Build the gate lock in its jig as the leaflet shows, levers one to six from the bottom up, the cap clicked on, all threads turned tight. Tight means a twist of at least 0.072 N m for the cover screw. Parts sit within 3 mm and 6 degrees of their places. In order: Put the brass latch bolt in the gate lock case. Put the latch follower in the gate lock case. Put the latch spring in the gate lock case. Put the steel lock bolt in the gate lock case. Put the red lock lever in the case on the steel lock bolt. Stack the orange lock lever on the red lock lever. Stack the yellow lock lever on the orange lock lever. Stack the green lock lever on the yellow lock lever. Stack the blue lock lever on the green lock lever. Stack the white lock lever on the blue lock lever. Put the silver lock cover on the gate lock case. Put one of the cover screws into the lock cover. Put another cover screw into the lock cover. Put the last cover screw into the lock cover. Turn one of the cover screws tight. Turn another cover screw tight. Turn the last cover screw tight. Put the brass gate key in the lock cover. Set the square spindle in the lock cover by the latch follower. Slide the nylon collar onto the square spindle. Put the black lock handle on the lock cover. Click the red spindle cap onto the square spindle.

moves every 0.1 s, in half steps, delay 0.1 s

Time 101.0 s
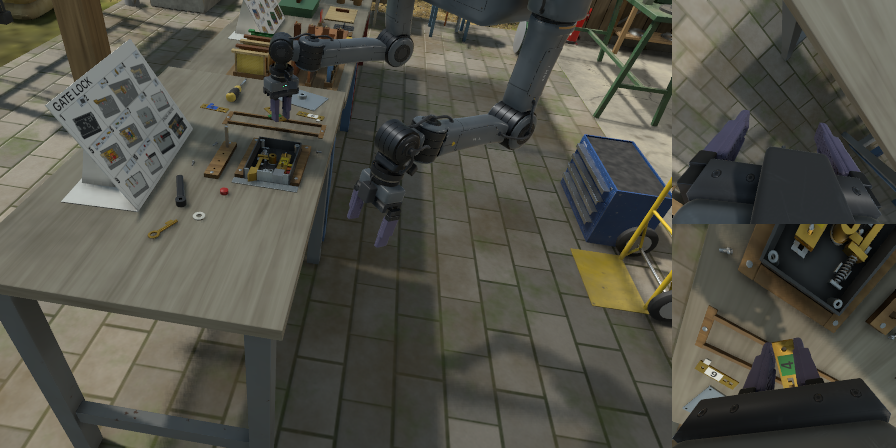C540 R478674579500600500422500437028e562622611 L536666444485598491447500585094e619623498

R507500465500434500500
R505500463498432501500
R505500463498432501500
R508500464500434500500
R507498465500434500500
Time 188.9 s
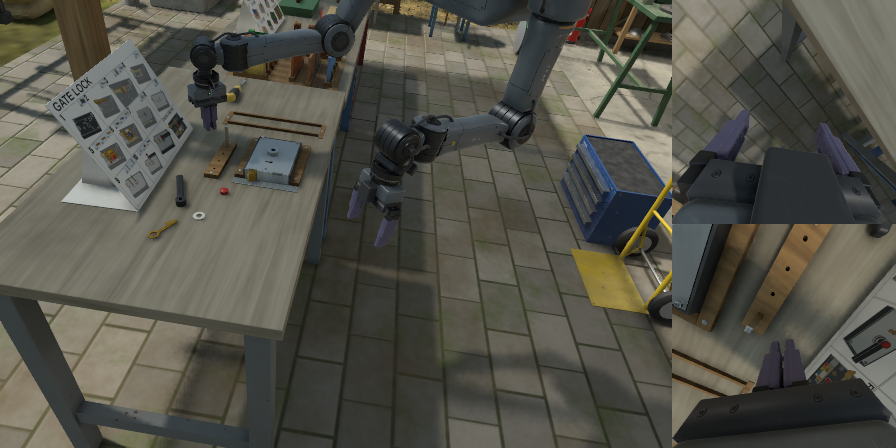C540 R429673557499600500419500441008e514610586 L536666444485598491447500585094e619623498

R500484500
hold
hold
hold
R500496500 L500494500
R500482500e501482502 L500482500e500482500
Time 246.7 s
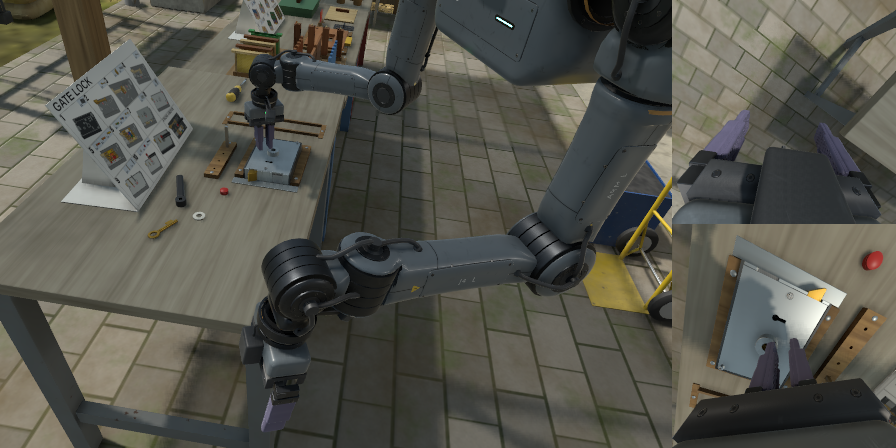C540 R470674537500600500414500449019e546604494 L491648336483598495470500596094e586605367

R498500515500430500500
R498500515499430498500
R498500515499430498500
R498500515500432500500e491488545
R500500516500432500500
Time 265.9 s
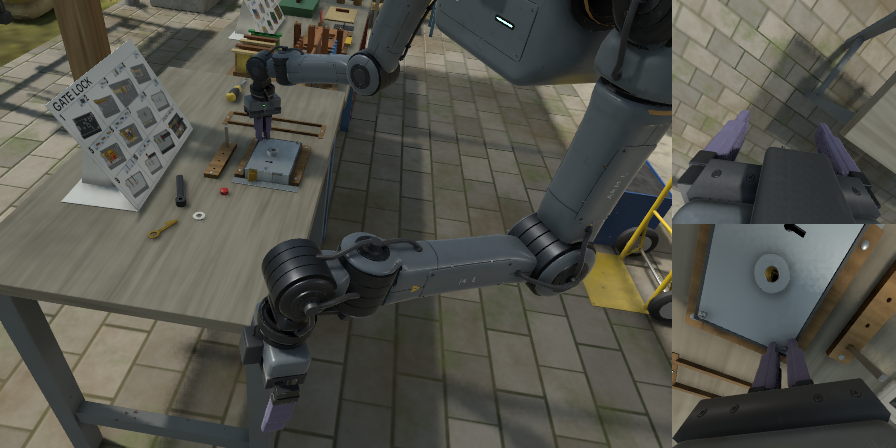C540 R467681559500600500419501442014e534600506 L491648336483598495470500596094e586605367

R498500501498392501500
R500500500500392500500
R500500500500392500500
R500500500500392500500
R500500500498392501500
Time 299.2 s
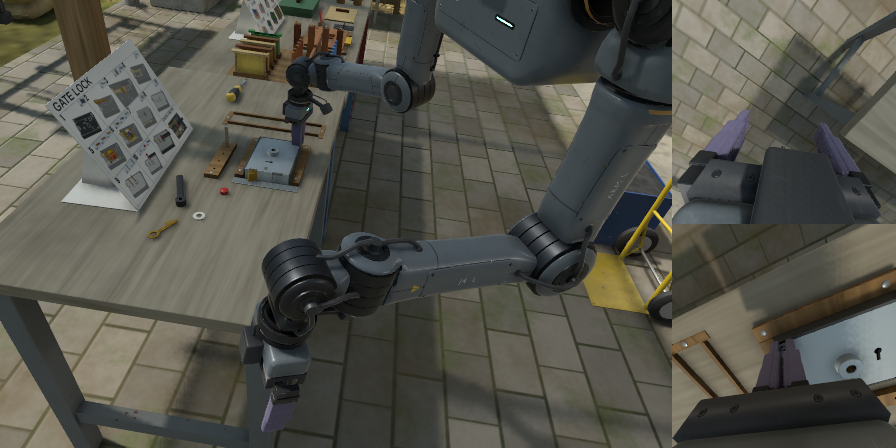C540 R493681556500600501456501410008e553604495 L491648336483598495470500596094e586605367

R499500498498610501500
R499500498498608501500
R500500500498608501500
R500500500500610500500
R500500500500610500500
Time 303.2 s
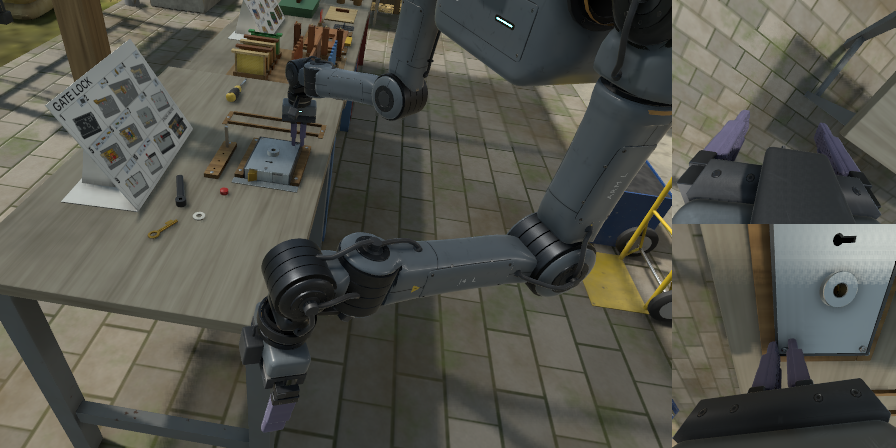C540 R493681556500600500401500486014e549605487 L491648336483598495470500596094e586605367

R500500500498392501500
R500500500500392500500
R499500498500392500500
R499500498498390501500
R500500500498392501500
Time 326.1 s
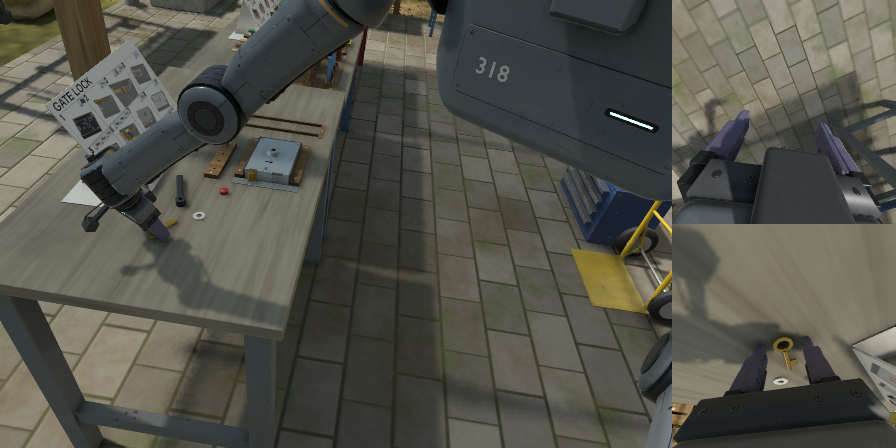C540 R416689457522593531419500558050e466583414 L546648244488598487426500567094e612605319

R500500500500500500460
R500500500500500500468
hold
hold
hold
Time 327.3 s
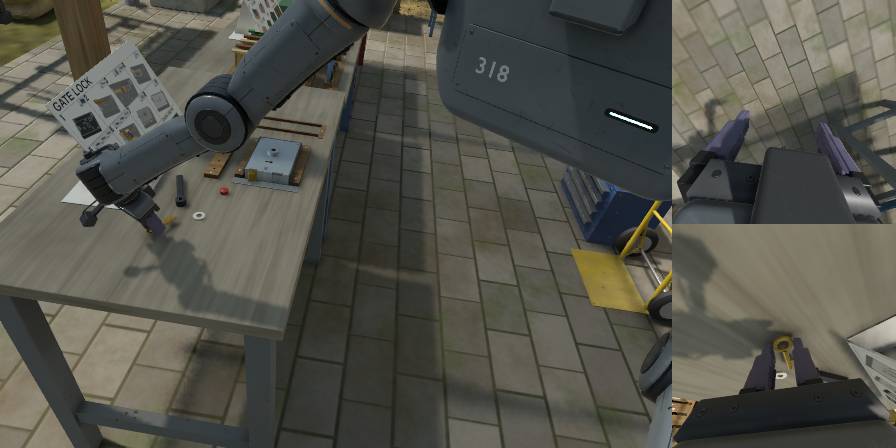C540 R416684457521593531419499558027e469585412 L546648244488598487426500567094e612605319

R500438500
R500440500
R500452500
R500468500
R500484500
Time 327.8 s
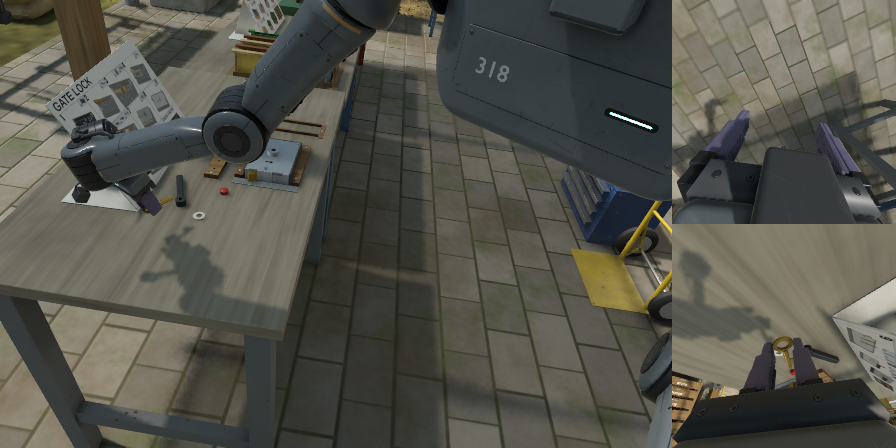C540 R416669457521593531418499558027e474590412 L546648244488598487426500567094e612605319

hold
hold
R500498500
R500488500e504492505 L500490500e500490500
R500474500e504474505 L500474500e500474500
R498464501e500460503 L500462500e500460500
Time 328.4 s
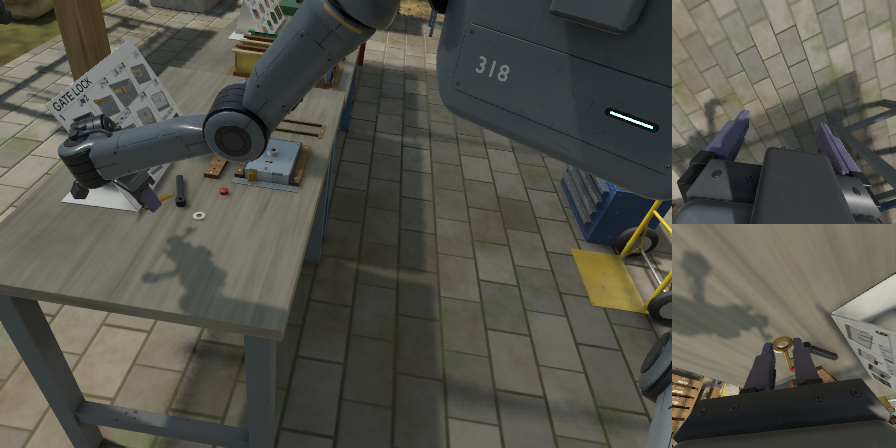C540 R416667456521593531419500558027e474589413 L546647244488598487426500567094e612604319

R498462501e500458500 L500462500e500460500
R501470502e499468498 L500470500e500468500
R502486499e500484500
hold
hold
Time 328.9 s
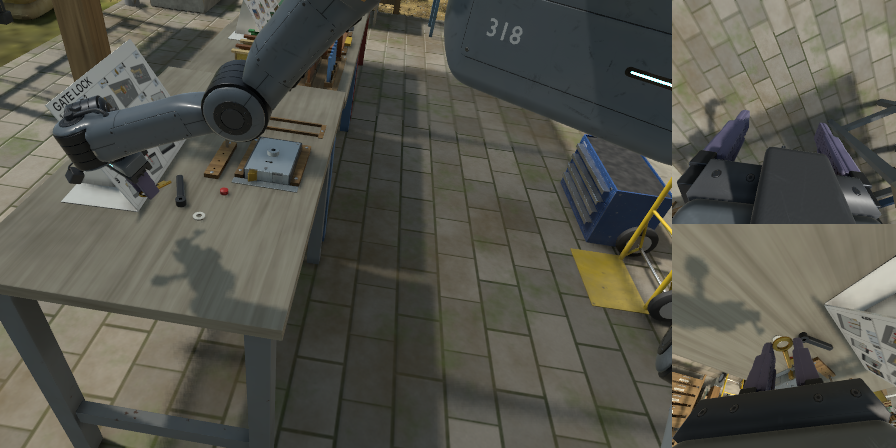C540 R416659457521593531419500558027e475580413 L546639244488598487426500567094e612595319

hold
hold
B499499499
B497496498
R500498503 B493491496
B489487493
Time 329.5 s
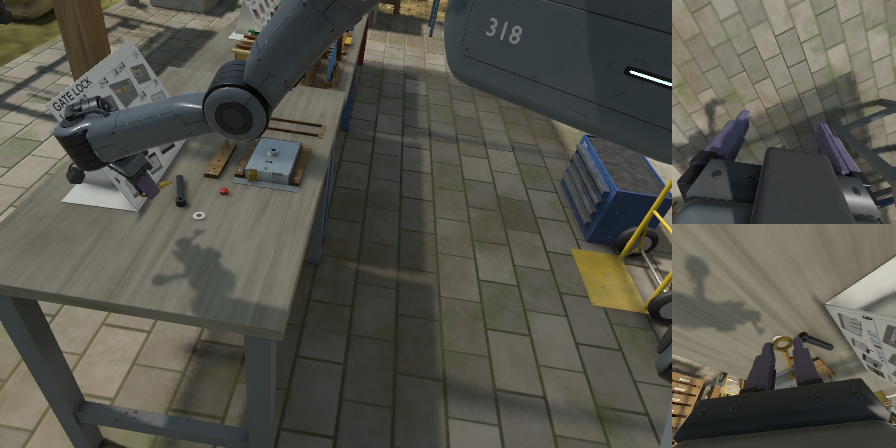C540 R416659458522593531419500558027e475580414 L546639245488598487426500568094e612595320

B485482490
B481477488
B478473486
L500500503 B474472484
B468472482
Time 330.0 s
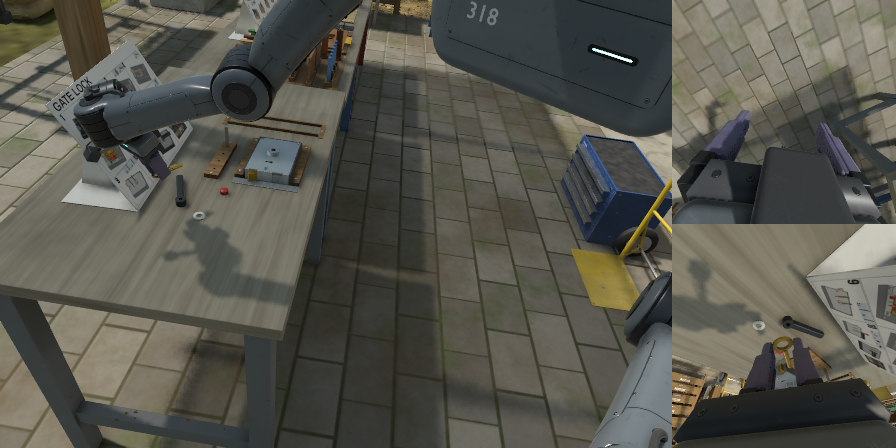C540 R418659478523593530421500561027e475580432 L539639260487598488429500570094e608595333

B462471480
B458468478
B456464476
B454461475
B453458474
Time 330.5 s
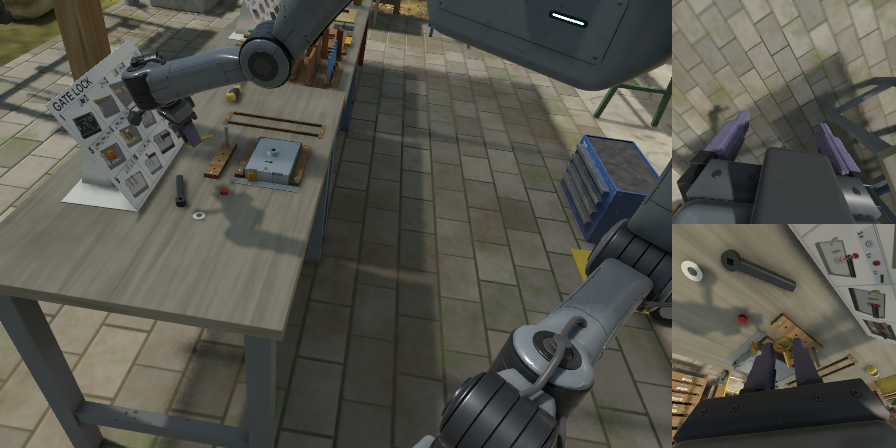C540 R429659517525593528426500568027e482580467 L532639290487598489435500576094e607595357

B451455473
B451453472
B451450471
B451448471
B451447471
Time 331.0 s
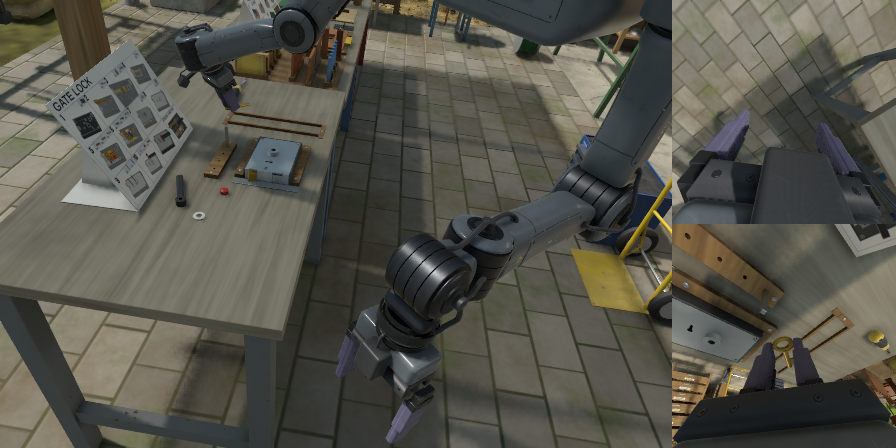C540 R446659569528593525434500575027e493580513 L525639332485598490443500582094e606595390

B452446470
B453446470
B455447471
B455447472
B457449473
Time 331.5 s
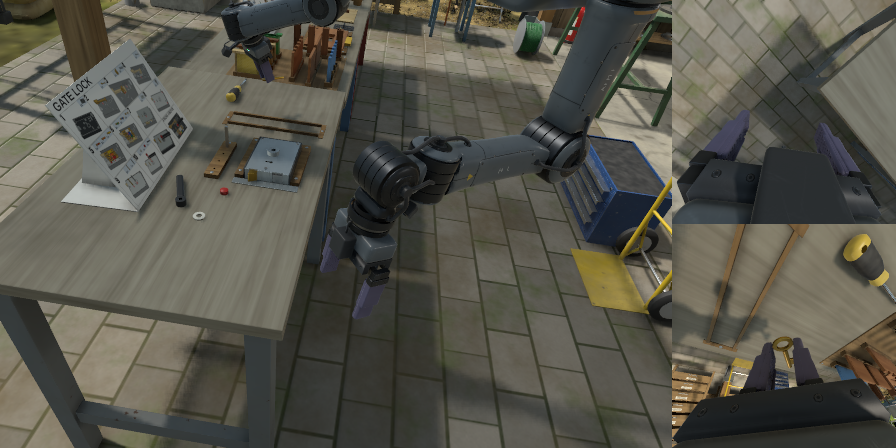C540 R467659623530593522443500582027e508580562 L518639379484598492453500588094e605595427

B458451473
B460453474
B462455476
B464458478
B467461479
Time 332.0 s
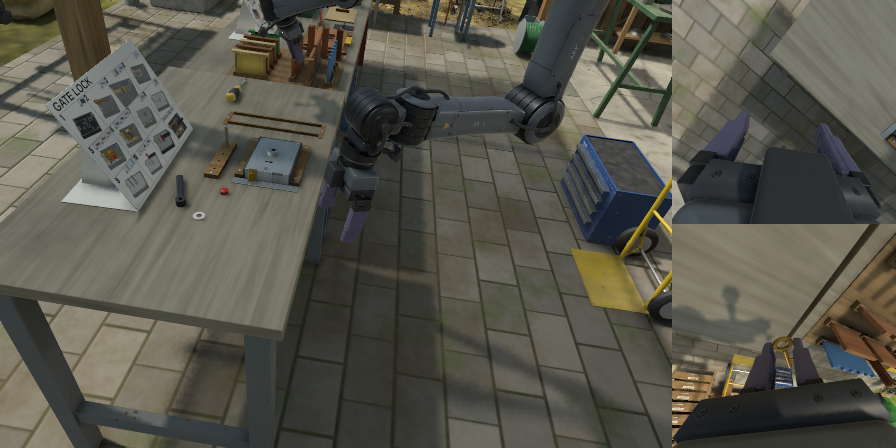C540 R490659668532593518451500587027e524580604 L516639421484598494462500593094e608595460

B471465481
B474468483
B477472486
B481476488
B484481490
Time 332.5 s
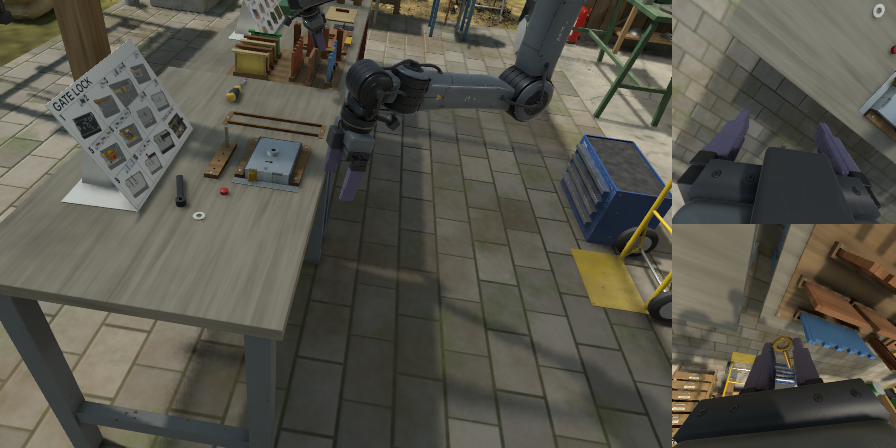C540 R508659699534593516458500591027e538580632 L517639450483598495469500595094e611595483

B488486492
B492490494
B496494497
R499500498
hold
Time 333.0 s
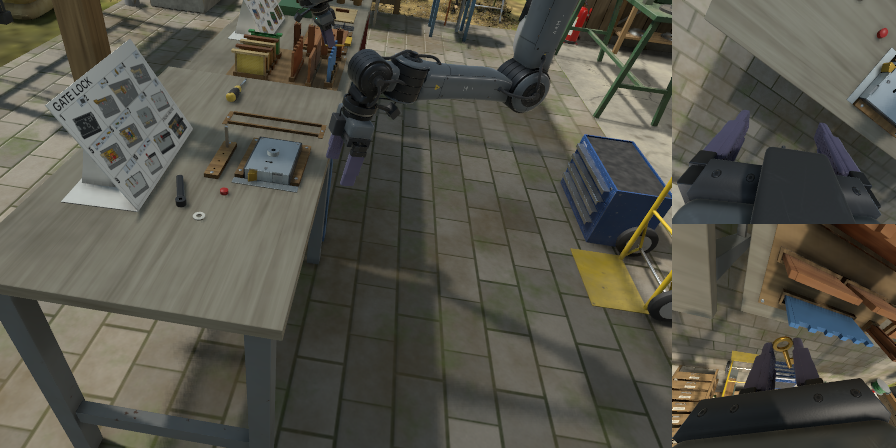C540 R516659710534593515460500592027e544580643 L518639461483598495471500596094e613595491

hold
hold
hold
hold
hold
Re483492496
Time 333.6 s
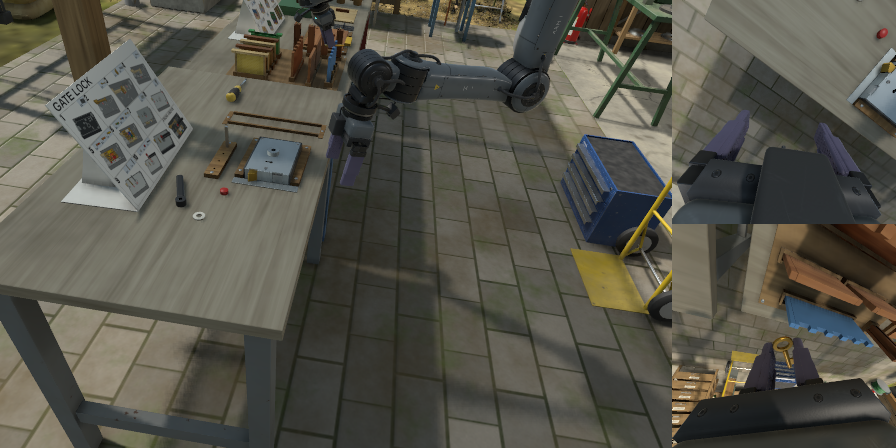C540 R516659710534593515460500592027e544580642 L518639461483598495471500596094e613595491

Re464484492
Re455480491
Re458478492
Re461476495
Re463476495
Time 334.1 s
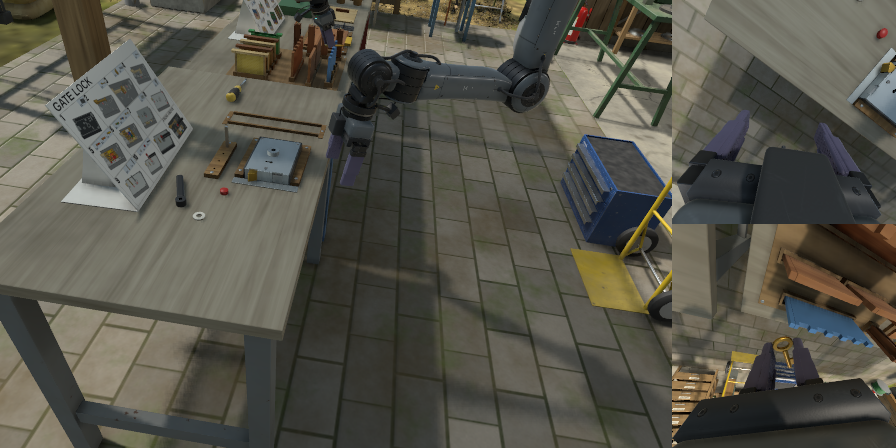C540 R516659710534593515460499592027e535577641 L518639461483598495471500596094e613596491

Re468478496
Re469478498
Re469476498
Re472474498
R498498501e473474500
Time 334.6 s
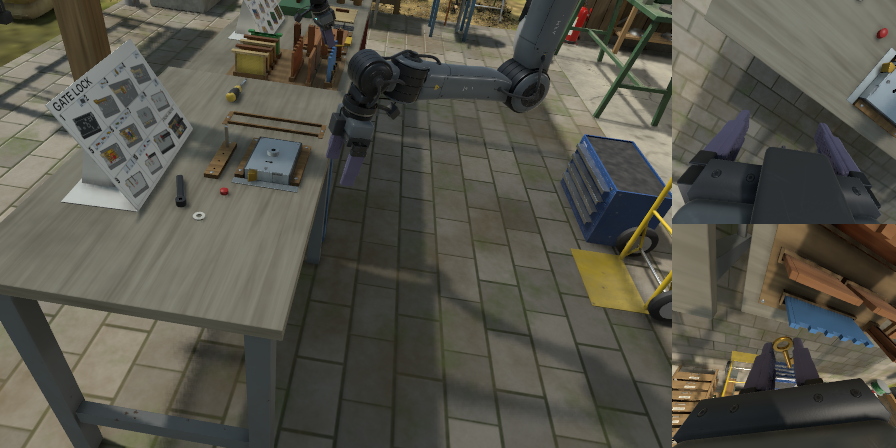C540 R516659710534593515460500592027e526570640 L518639461483598495471500596094e613596491

Re473474500
Re473474500
Re476472500
Re476470500
Re476468503
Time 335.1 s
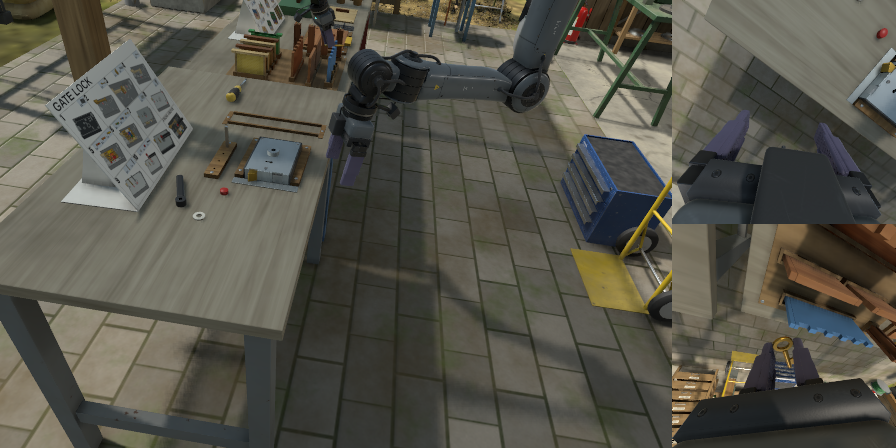C540 R516659710534593515460500592027e519563640 L518639461483598495471500596094e613596491

Re477468504
R499498498e477468504
R497498484496498501500
R492500464491496502500
R486502438486494505500
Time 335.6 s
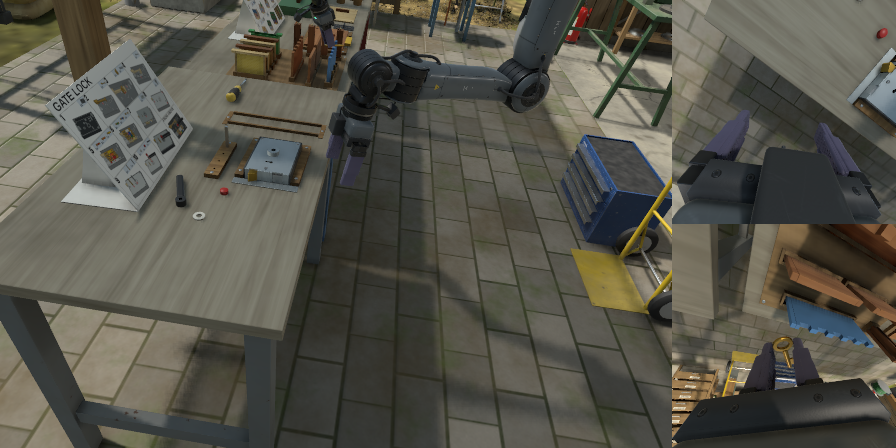C540 R515659709534593514460501592027e513555640 L518639461483598495471500596094e613596491

R482502415480492507500
R479500404477490510500
R477500395475490511500
R476500394475488511500
R476500394474488512500e480480456
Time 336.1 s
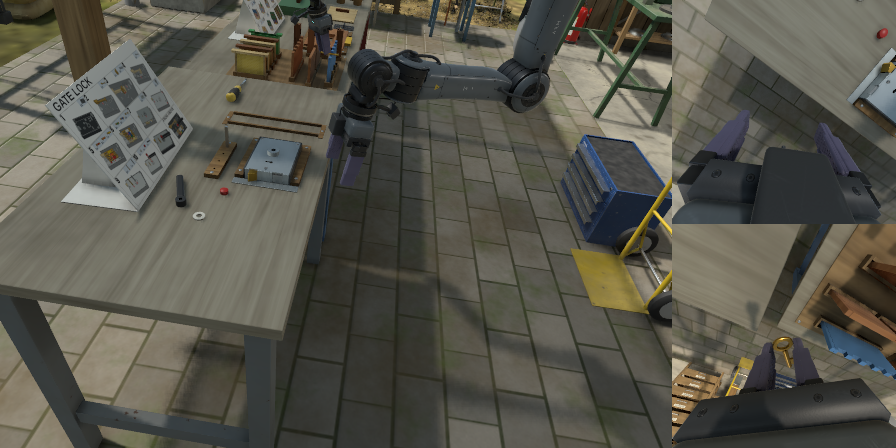C540 R510659686526597499452514587027e508554626 L518639461483598495471500596094e613596491

R477500392474490512500e483478462
R476500394474490512500e487484458
R477500392475488514500e490490458
R477498392475488514500e493490458
R476498394475488514500e495490461
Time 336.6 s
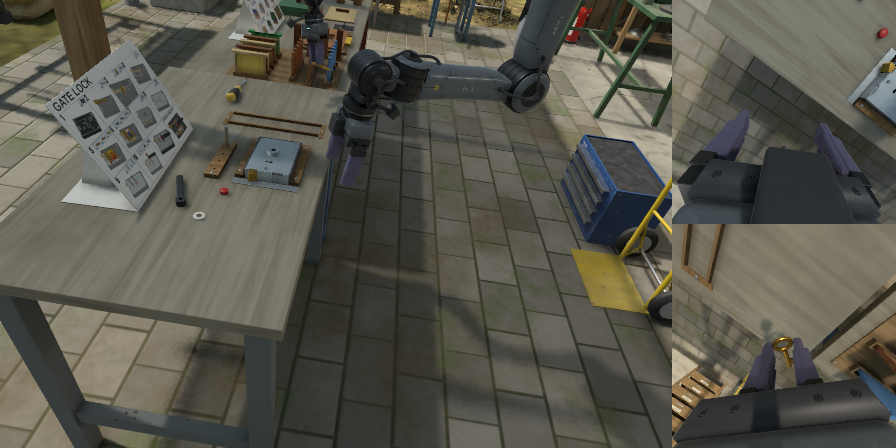C540 R504659656515596478440526575027e503550613 L518639461483598495471500596094e613596491

R476498394476488515500e495490464
R477498395478490517500
R477498392478490517500
R479498394478490517500
R477498395478490517500
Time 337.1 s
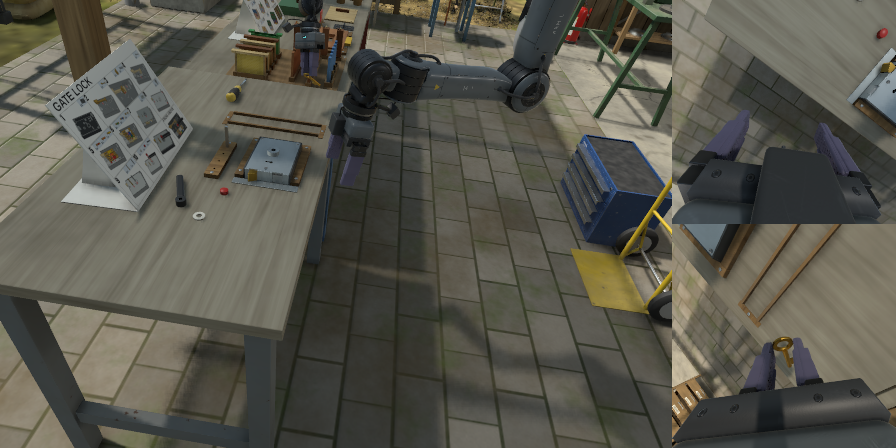C540 R497659626504591458428531562027e502547602 L518639461483598495471500596094e613595491

R476496394478490517500
R476496394476490518500
R476496394477490520500
R477496395480492520500
R476496394480492520500
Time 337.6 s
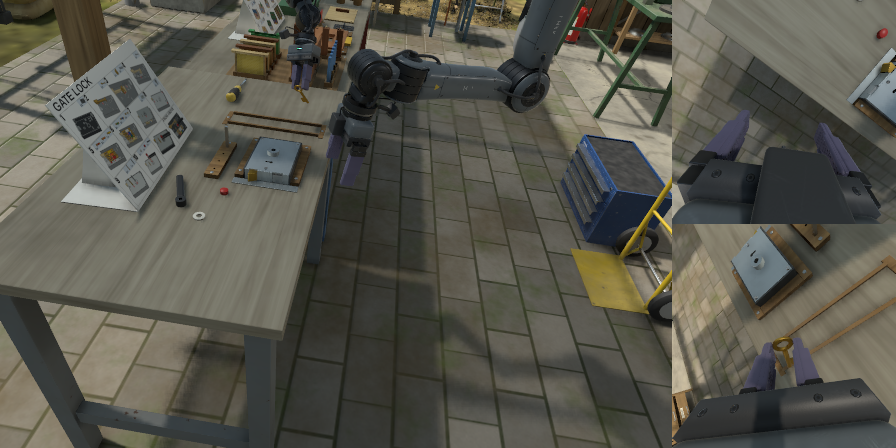C540 R491658597494580440417530547027e504547593 L518639461483598495471500596094e613596491

R477496395479492521500
R478494397479492521500
R478494397479494521500
R477494395480494523500e517516471
R477496395482494521500e528524459
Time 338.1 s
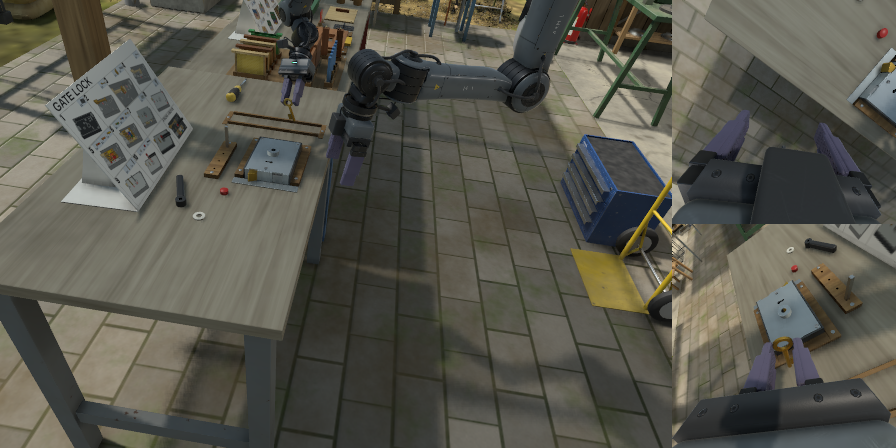C540 R484657568484564425409520536027e506549586 L518639461483598495471500596094e613595491

R478496397482494521500e534528457
R478494397480496523500e535526461
R479494404483496523500e532524467
R482496412484498522500e527520473
R485502434488498516500e519518489
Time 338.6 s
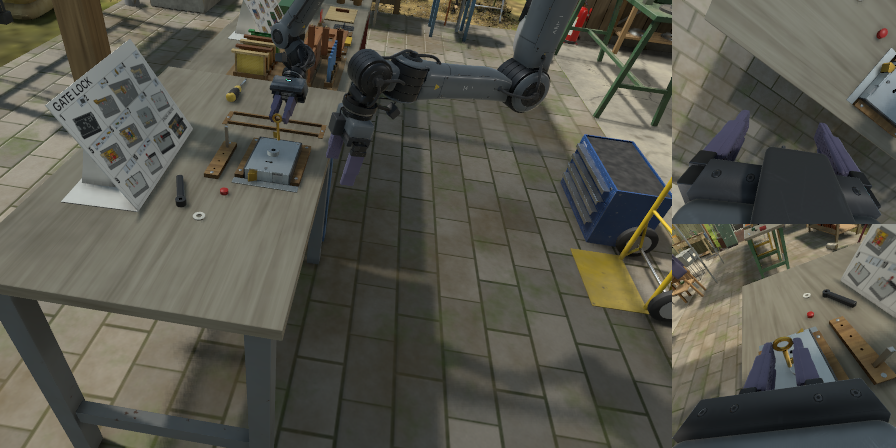C540 R478655539477545414404506528027e515555576 L518639461483598495471500596094e613595491

R491508460492500509500
R495508483
hold
hold
hold
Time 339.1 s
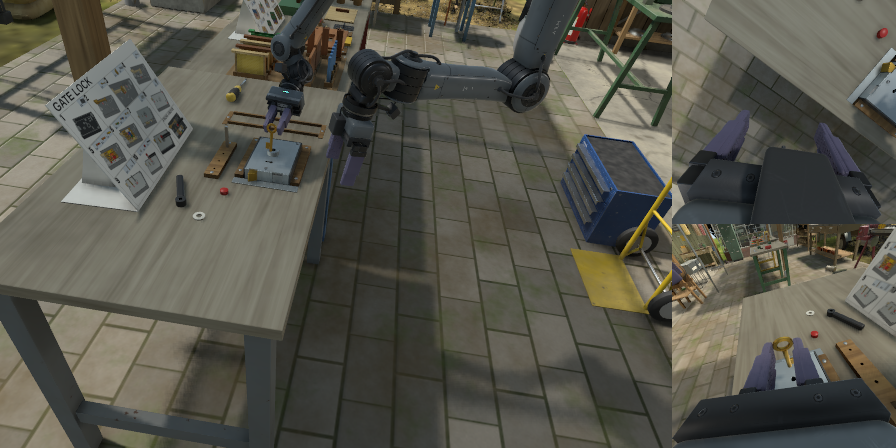C540 R476656528474537411404500528027e518559575 L518639461483598495471500596094e613596491

hold
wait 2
R500504503507500496500
R498510504513500494500
R497526503512500495500
R500542503509500498500
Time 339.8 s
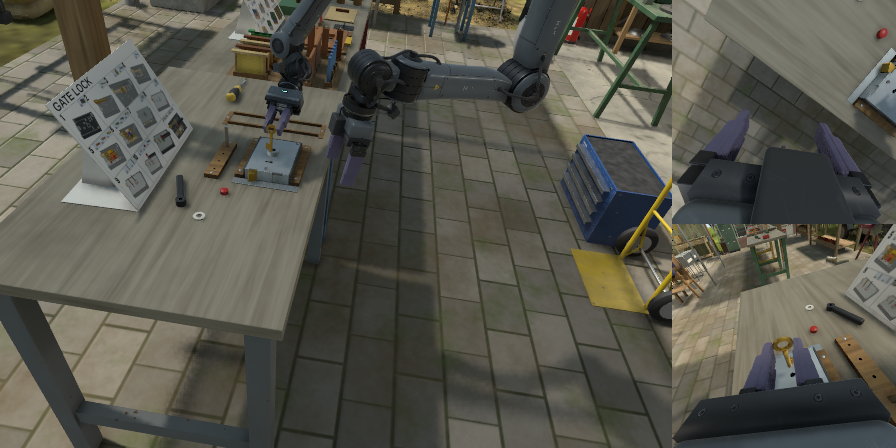C540 R476658529476544413404501528027e517557573 L518639461483598495471500596094e613596491

R503544503
R500534500502502499500
R500520500
hold
R500500500
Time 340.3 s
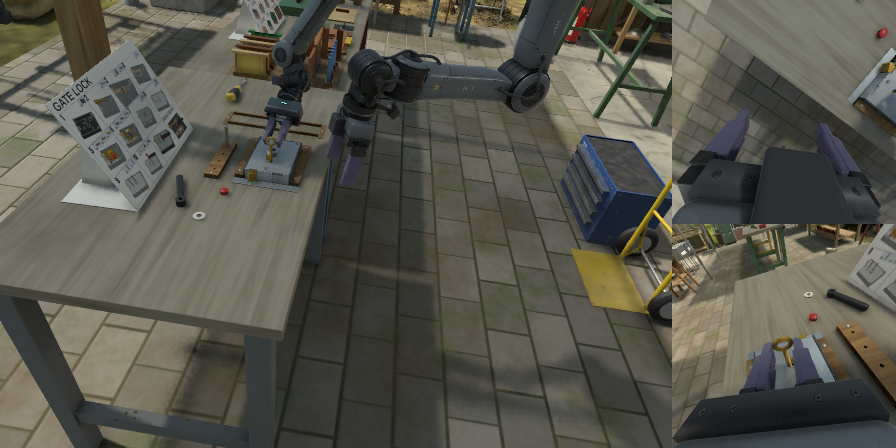C540 R476667529476546415404501528027e519563577 L518639461483598495471500596094e613596491

hold
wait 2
R500506500
R500512500
R501510502
hold
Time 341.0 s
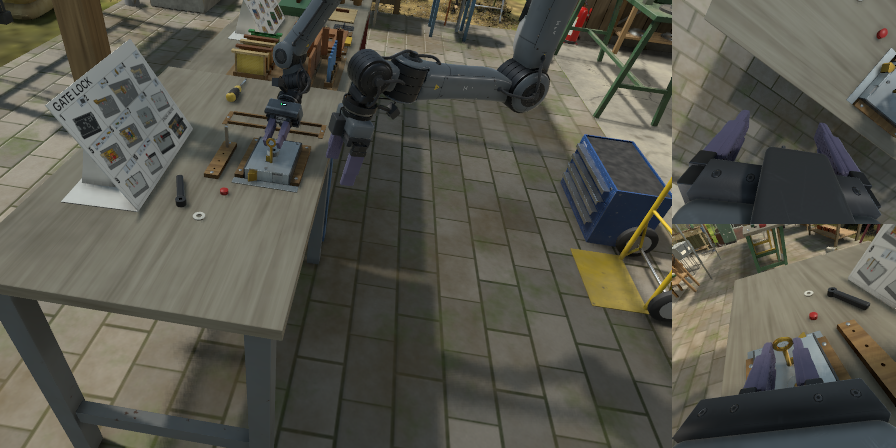C540 R476668529476546415404502528027e520564579 L518639461483598495471500596094e613596491

hold
hold
hold
R500510500
R498520501e515520511
R500524503e518524514
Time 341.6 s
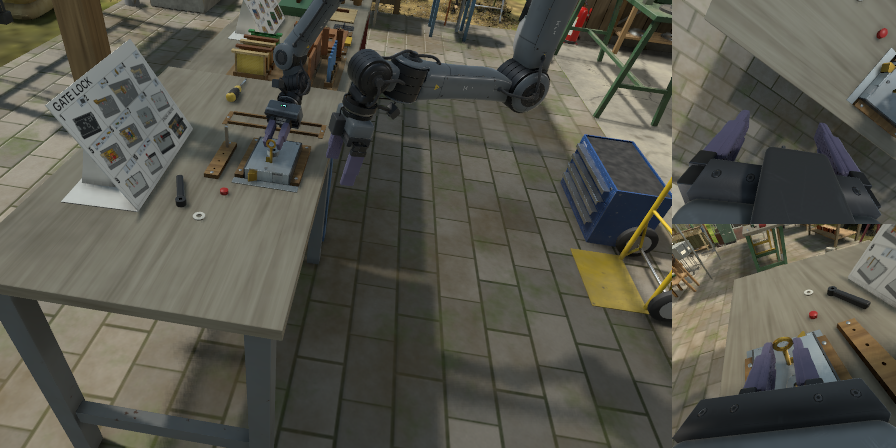C540 R476669529476546415404501528027e520565580 L518639461483598495471500596094e613596491

R500520497e515520514
R499512498
hold
hold
hold
